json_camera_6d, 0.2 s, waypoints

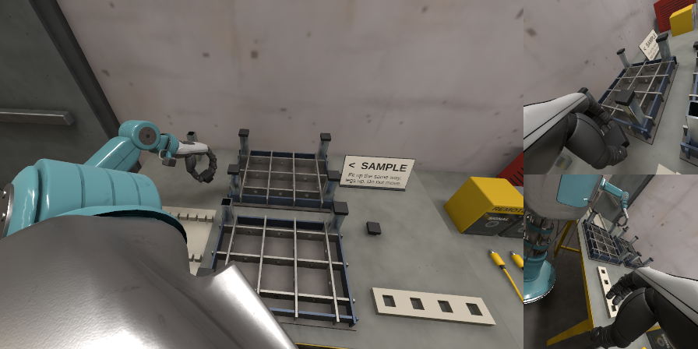R 522 321 224, 0 72 70, -63 -54 56, 52, tips 15 13 124, 21 80 125, 4 80 125. L -171 -2 676, 18 75 64, -60 59 -53, 30, tips 15 -24 124, 21 -69 125, 4 -69 125. Base. Head 51 44. Camera 611, 0 -72 -70
{"right": {"position": [0.522, 0.321, 0.224], "rotation": [-0.776, 0.439, -0.453, -0.631, -0.539, 0.557], "gripper": 0.052, "thumb": [0.015, 0.013, 0.124], "index": [0.021, 0.080, 0.125], "middle": [0.004, 0.080, 0.125]}, "left": {"position": [-0.171, -0.002, 0.676], "rotation": [0.779, 0.289, -0.557, -0.602, 0.594, -0.533], "gripper": 0.030, "thumb": [0.015, -0.024, 0.124], "index": [0.021, -0.069, 0.125], "middle": [0.004, -0.069, 0.125]}, "base": [0.000, 0.000, 0.000], "head": [0.889, 0.769]}

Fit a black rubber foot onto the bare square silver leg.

{"right": {"position": [0.522, 0.321, 0.224], "rotation": [-0.776, 0.439, -0.453, -0.631, -0.539, 0.558], "gripper": 0.052, "thumb": [0.015, 0.014, 0.124], "index": [0.021, 0.080, 0.125], "middle": [0.004, 0.080, 0.125]}, "left": {"position": [-0.154, 0.006, 0.649], "rotation": [0.606, 0.384, -0.697, -0.771, 0.499, -0.396], "gripper": 0.016, "thumb": [0.017, -0.047, 0.117], "index": [0.020, -0.053, 0.120], "middle": [0.004, -0.062, 0.122]}, "base": [0.000, 0.000, 0.000], "head": [0.887, 0.769]}
